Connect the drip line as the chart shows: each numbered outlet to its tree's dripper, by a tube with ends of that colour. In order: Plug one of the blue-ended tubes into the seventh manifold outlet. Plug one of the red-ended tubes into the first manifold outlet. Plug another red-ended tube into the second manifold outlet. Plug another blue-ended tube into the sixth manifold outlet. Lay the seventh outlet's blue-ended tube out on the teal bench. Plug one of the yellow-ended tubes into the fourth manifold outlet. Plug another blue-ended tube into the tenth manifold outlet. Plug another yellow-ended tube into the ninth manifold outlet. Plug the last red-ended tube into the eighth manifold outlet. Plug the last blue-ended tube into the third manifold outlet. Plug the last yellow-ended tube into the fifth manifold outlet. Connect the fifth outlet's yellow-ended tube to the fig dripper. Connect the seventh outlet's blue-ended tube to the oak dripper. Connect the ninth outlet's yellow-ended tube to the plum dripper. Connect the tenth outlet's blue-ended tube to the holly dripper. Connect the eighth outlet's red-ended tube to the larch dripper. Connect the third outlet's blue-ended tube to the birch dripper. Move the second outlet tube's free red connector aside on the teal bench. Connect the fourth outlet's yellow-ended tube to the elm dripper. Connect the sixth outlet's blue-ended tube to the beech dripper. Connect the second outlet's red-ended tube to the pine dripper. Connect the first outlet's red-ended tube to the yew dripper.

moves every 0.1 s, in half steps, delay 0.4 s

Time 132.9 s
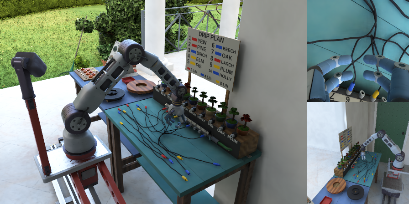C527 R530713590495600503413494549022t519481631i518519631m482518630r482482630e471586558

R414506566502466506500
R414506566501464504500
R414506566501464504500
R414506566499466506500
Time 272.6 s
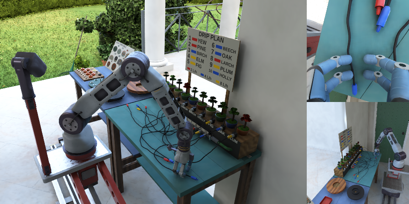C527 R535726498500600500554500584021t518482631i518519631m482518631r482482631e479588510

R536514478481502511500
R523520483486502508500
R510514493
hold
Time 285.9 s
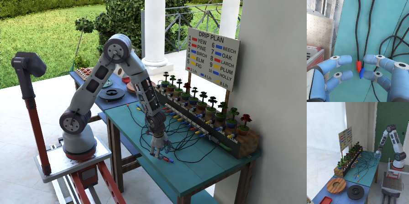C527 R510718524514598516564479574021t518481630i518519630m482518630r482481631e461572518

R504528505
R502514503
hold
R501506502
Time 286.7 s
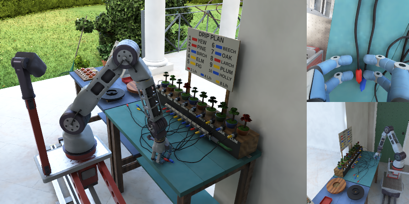C527 R512728526513598515564480574020t518482629i518519630m482518630r482482630e470578519

Rt500497503
Rr500497503
Rt500501502i500497500m500497500r500501502
Rt500503501i500495500m500495500r500503501
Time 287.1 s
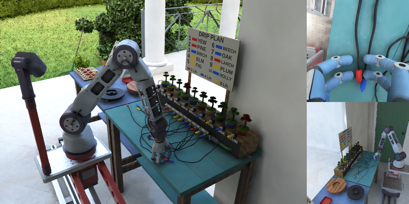C527 R511728526512598515564481574020t518483629i518519630m482518630r482483629e470578519

Rt500504501r500504501
Ri500495500m500495500r500504501
Rt500503501i500495500m500495500r500504501
Rt500503501i500495500m500495500r500504501
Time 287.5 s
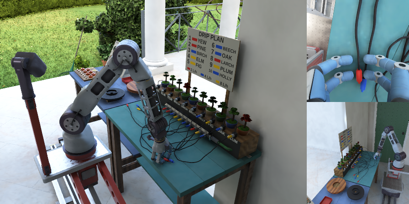C527 R511728526512598515564481574019t518483629i518518630m482519630r482483629e470578519

Rt500503501i500495500m500495500r500499501
Rt500503501i500495500m500500499
Rt500503501i500495500
Rt500503501i500495500m500501500
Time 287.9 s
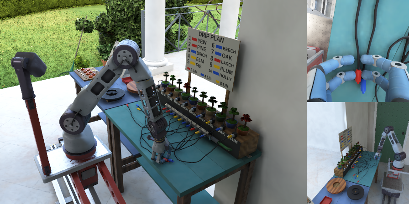C527 R511728526512598515564481574010t518486629i518512631m482514631r482488630e470578519

Rt500504501i500495500
Ri500494499
Rt500501499i500495497m500496499r500503499
Rt500508495i500485490m500487493r500513494
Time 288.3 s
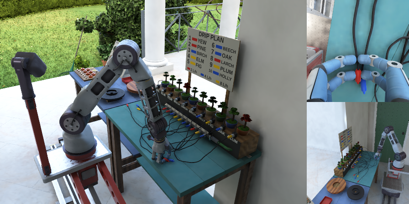C527 R512728526513598515564480574001t518490630i518507631m482514630r482488630e470578519

Rt500513490i500478483m500479487r500520487
Rt500515489i500476480m500478485r500522485
R501498502i500476481
R500486500502500499500t500515489
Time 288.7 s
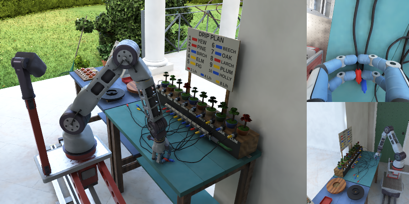C527 R511728526513598516564480574000t518491631i518506632m482514630r482488630e470578519

R498464497
R494438495502498499500r500522486
R496426505500490500500
R503428528497478502500i500476481
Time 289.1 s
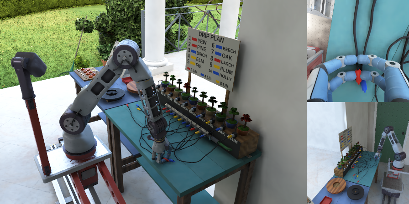C527 R511728526513598515564480574000t518492630i518505631m482511629r482489629e470578519

R508438548495470504500
R512452561495466504500
R516462573495464504500m500478485
R518468586495462504500
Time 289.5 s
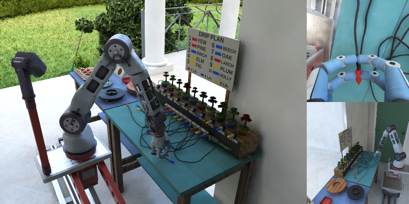C527 R511717526513598516562479576000t518492630i518505631m482511629r482489629e460571519

R518474596494462502500
R520480605494464502500
R519484607496468501500
R521488609496468501500t500516489
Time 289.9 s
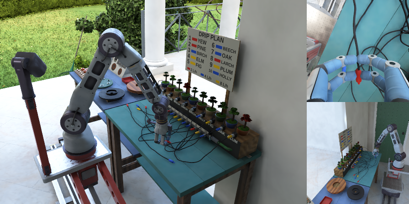C527 R513706538507599515542484589000t518492630i518505631m482511629r482489629e453567526

R521490609496468501500
R521488609496468501500
R519488607497468500500r500522485
R521488606497468500500i500475480
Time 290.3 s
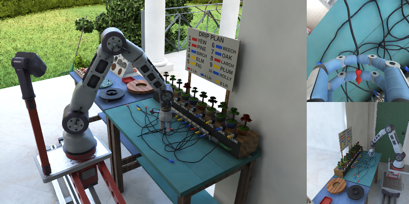C527 R517701559502599511517489598000t518492630i518505631m482511630r482489629e454569537

R523488602496466498500
R524488597494464499500
R522486588494462499500
R523486578496462498500
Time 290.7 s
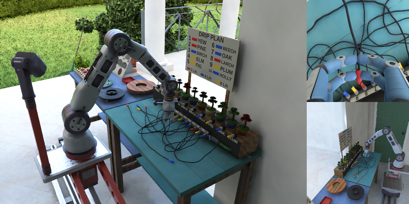C527 R522698582499600507494493600000t519492631i518505631m482511630r482489629e458573549

R525490568495466496500
R534500560496474498500
R534510547499482498500
R529514529
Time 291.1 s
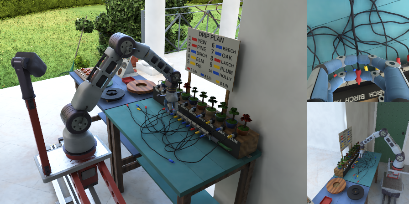C527 R527696602498600503468497595000t519492631i518505631m482511630r482489629e461580560

R519512516
hold
hold
R500500500
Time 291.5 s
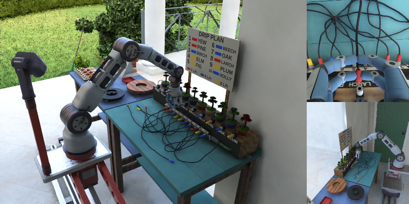C527 R533695615499600500449500586000t519492631i518505631m482511630r482489629e466587568

hold
R503502500
R510504503
R516508505
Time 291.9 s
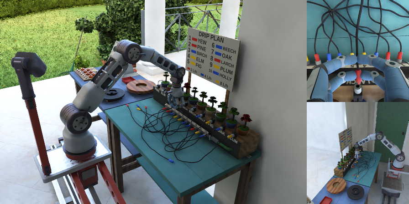C527 R536697617500600500449500586000t519492631i518505631m482511630r482489629e467590569

R518506507
R515504507
R513498508
R513496508
R514496509
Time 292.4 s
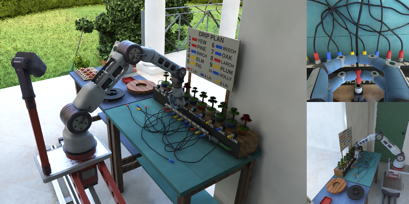C527 R538698618500600500449500586000t519492631i518505631m482511630r482489629e469592570

R514498509
hold
hold
hold
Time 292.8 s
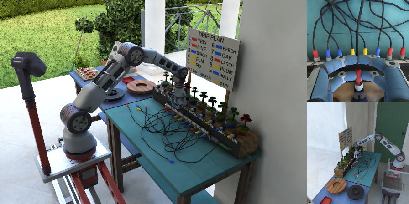C527 R540698619499600500449500586000t519492631i518505631m482511630r482489629e470594571

hold
R501498502
R497498500
R496498498
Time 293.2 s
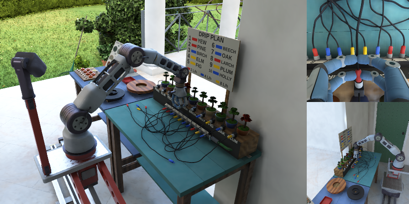C527 R541698619500600500449500586000t519492631i518505631m482511630r482489629e471595571

hold
hold
hold
Rt500514490i500478483m500480486r500520487
Rt500504495i500491491m500490493r500510494
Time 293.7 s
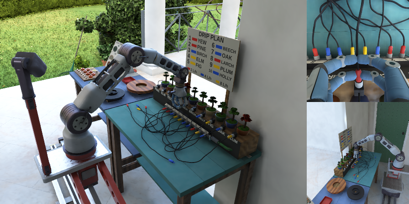C527 R541698619500600500449500586000t519492631i518505631m482511630r482490629e471594571

Rt500494499i500507498m500502499r500497500
Rt500490500i500513499m500507500r500492501
Rt500489501i500514500m500508501r500491501
Rt500494501i500510501m500507501
Ri500503501m500503501r500497501
Rm500500501r500500501
R499494498m500499500r500501500
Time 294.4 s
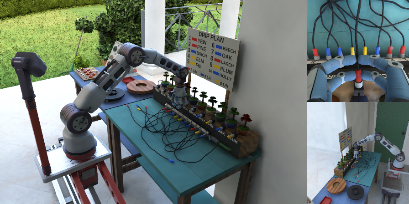C527 R541698619500600500449500586007t519487630i518510629m482514629r482487629e471594571

R496482498
R491464487499504498500
R486448471499510498500
R482454446497520500500
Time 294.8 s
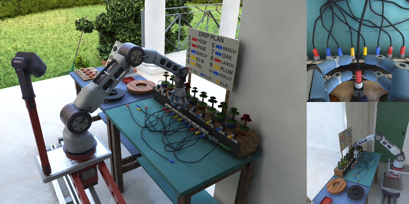C527 R541698619500600500449500586022t519481631i518519631m482520631r482481631e471594571

R480482423494528499500
R480504408494534499500
R480510405494538499500
R482512404493538498500
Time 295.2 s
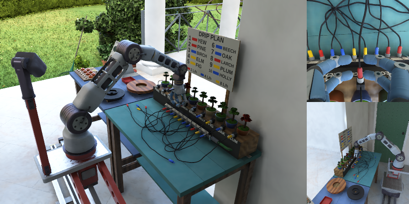C527 R539691616501600500452500587022t519481631i518519631m482519631r482481631e467589568

R482512404493538498500
R482510404493538500500
R482510404493536500500
R482512404493536500500
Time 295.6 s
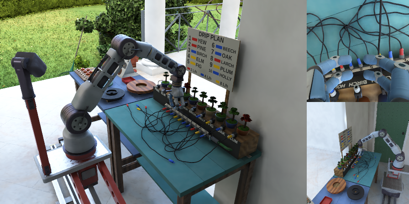C527 R535689598501600496474504596022t519481631i518519631m482519631r482481631e463580559

R482512404493538500500
R482510404494538502500
R482510404494536502500
R482512404494536502500
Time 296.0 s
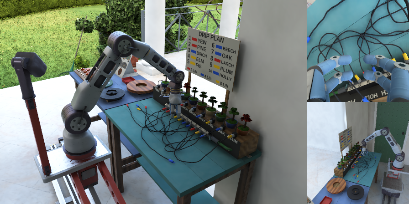C527 R530692577500600491501509600022t519481631i518519631m482519631r482481631e460575551

R482512404492538503500
R482512404492538503500
R482512404492536503500
R484526410495534504500
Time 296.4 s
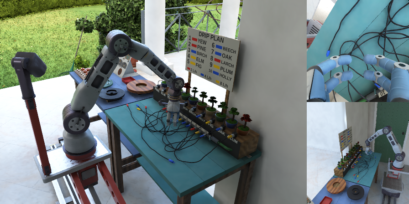C527 R526694557496599488528513595022t519481631i518519631m482519631r482481631e459572542

R486550421495530504500
R489574444497522502500
R495586474
R498578494
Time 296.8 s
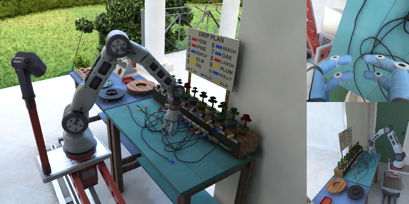C527 R522697536490598485553518583022t519481631i518519631m482519631r482481631e459571534

R500554500
R500528500
R500512500500502500500
hold
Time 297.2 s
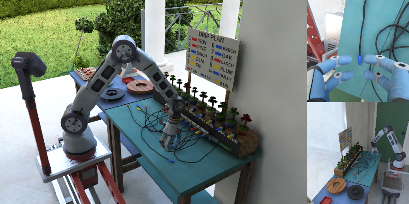C527 R519711524486598485565520573022t519481631i518519631m482519631r482481631e468577529

hold
hold
R499508498
R498520497500498500500
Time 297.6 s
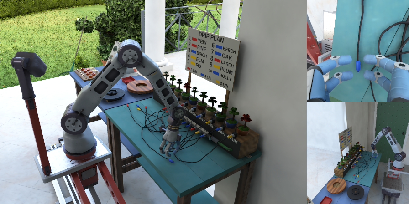C527 R519719524486598485565521573022t519481631i518519631m482519631r482481631e473581530

R496532495
R495538494
R494536495
R495528496
hold
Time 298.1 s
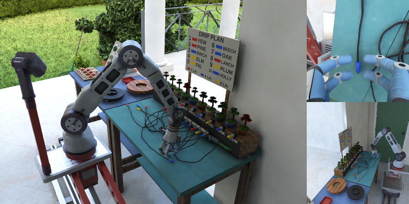C527 R519721524486598485565521573022t519481631i518519631m482519631r482481631e474582530

R499506498
hold
Ri500501501
R499504498498500501500t500502500i500500501m500500501r500502500
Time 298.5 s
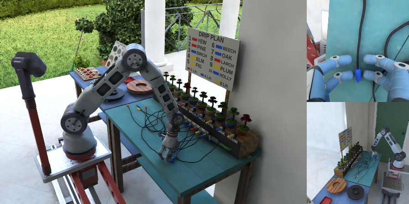C527 R518728523486598485565521573021t519481631i518518630m482518630r482481631e478585529

Rt500505500i500496501m500496501r500505500
hold
Rt500504500i500496501m500496501r500505500
Rt500503500i500496501m500496501r500505500
Rt500503500i500496501m500496501r500505500
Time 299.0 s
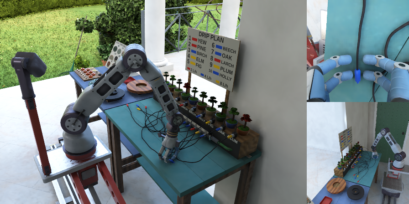C527 R518728523487598485565520574020t519481631i518518630m482518630r482482631e478585529

Rt500503500i500496501m500496501r500501500
Rt500504500i500495500m500501500
Rt500504500i500495500m500501500r500500499
Rt500504500i500495500
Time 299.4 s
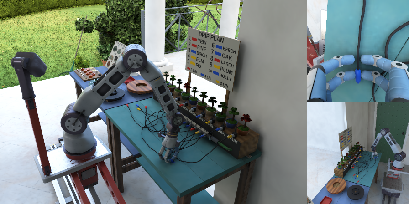C527 R518728523487598485565520574010t519487631i518513630m482513630r482487631e478585529

Rt500504500i500495500
Rt500505500i500495500
Rt500500499i500499499
Rt500506495i500490493m500490495r500510495
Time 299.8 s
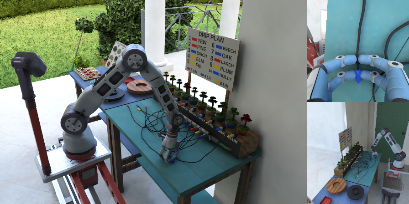C527 R518728523487598485565520573001t519491631i518508631m482512630r482487631e478585530

Rt500512490i500481486m500482489r500518489
Rt500517487i500476481m500477484r500523483
R497502500t500516488i500476482r500523484
R500492500r500522485
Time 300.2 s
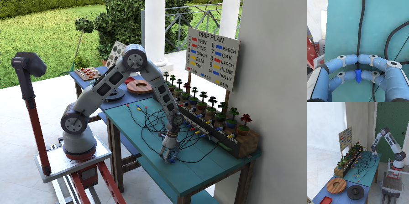C527 R518728523486598485565520573000t519492632i518507632m482513631r482487631e478585529

R502476503
R507450510500498500500
R510430517500496500500
R513418528502488499500
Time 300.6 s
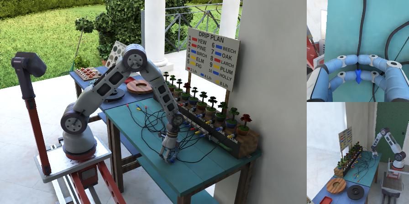C527 R518728523486598485565520573000t519493631i518507630m482512630r482489629e478585529

R514416537502478499500
R514418547503470498500
R515426554505466496500
R518434559505464496500
